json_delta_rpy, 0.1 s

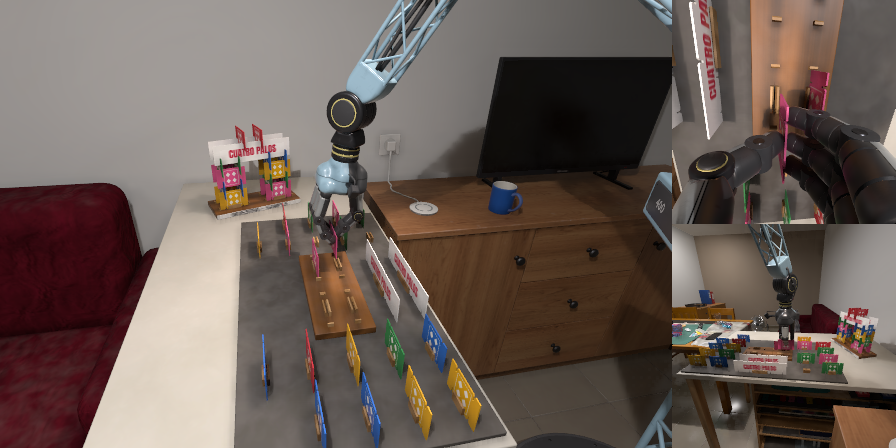R 761 -61 110, 11 6 -99, 83 54 13, 0, tips 0 -11 176, 30 9 178, 0 9 178, -30 9 178. Base. Camera 471 686 552, 31 -83 -47, -93 -36 2

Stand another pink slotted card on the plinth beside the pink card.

{"arm": {"position": {"x": -6.5, "y": 5.6, "z": -3.6}}}
